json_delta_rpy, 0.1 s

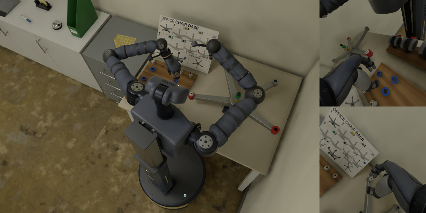R 543 76 1074, 0 -1 -100, 91 42 -1, 33, tips 15 22 124, 24 70 126, 7 71 125, -10 41 66, -21 39 59. L 371 241 918, 0 0 -100, 20 98 0, 35, tips 15 -22 124, 24 -72 125, 6 -72 126, -10 -41 65, -21 -39 59. Base. Camera -302 -423 2300, 29 37 -88, 65 -76 -11

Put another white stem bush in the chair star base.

{"right": {"position": {"x": -5.6, "y": 23.5, "z": -13.0}, "rotation": {"roll": 0.2, "pitch": -0.1, "yaw": 2.2}}, "left": {"position": {"x": 2.2, "y": 17.5, "z": -9.6}, "rotation": {"roll": -0.1, "pitch": 0.0, "yaw": 1.5}}}
